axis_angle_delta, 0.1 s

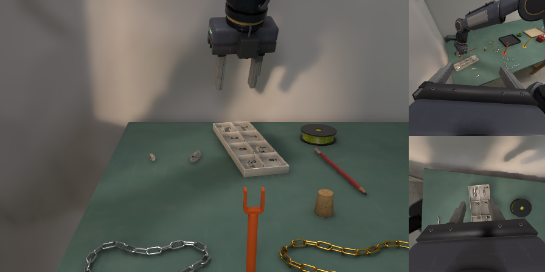R 668 -124 936, 16 34 -93, 90 -43 0, 52. L 398 33 1198, 47 -74 -48, -87 -49 -11, 110. Camera 121 -756 1143, 56 75 -36, 80 -60 0

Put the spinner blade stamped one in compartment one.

right position: -2.1 -1.3 2.6; rotation: -0.15 0.95 0.28 0.1; gripper: 8.8
left position: 0.0 0.0 0.0; rotation: 0.43 -0.63 0.64 0.1
